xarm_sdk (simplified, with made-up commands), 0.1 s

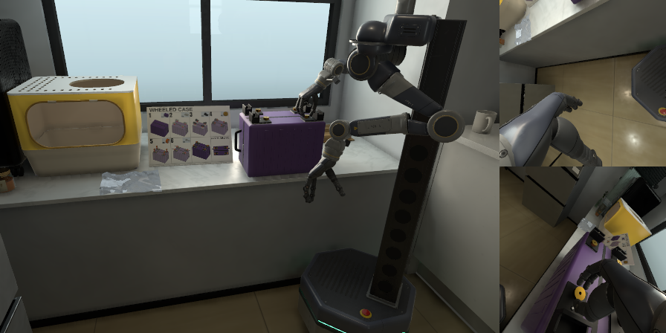R 383 -131 967, 0 -2 -100, 75 66 -2, 25, tips 14 27 124, 24 66 125, 5 67 125, -10 42 56, -22 42 51. L 127 305 812, -44 26 -86, -90 -4 44, 96, tips 15 12 123, 21 -106 124, 4 -106 125, -13 -107 122, -28 -104 102. Base. Camera -150 1357 1392, 44 -80 -41, -87 -50 3
right.set_servo_cartesian([382.9, -130.7, 967.2, -179.1, 0.8, 131.1])
right.set_gripper_position(217)
right.move_thumb(13.9, 27.4, 123.8)
right.move_index(24.2, 66.5, 124.7)
right.move_middle(5.3, 67.4, 124.7)
right.move_ring(-10.2, 42.0, 56.1)
right.move_little(-22.0, 41.8, 50.8)
left.set_servo_cartesian([127.2, 305.0, 812.5, 152.8, 14.5, -94.8])
left.set_gripper_position(850)
left.move_thumb(15.1, 12.1, 123.1)
left.move_index(21.1, -105.7, 124.2)
left.move_middle(4.0, -106.2, 125.3)
left.move_ring(-12.5, -106.9, 121.6)
left.move_little(-28.1, -104.4, 102.2)
base.move(0.0, 0.0, 0.0)

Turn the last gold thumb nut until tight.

right.set_servo_cartesian([384.5, -131.3, 967.7, -179.5, 0.2, 151.1])
right.set_gripper_position(228)
right.move_thumb(13.9, 25.4, 123.8)
right.move_index(24.2, 66.6, 124.7)
right.move_middle(5.3, 67.2, 124.7)
right.move_ring(-10.2, 41.0, 58.1)
right.move_little(-22.0, 40.8, 51.8)
left.set_servo_cartesian([127.4, 305.3, 812.3, 152.7, 14.4, -94.8])
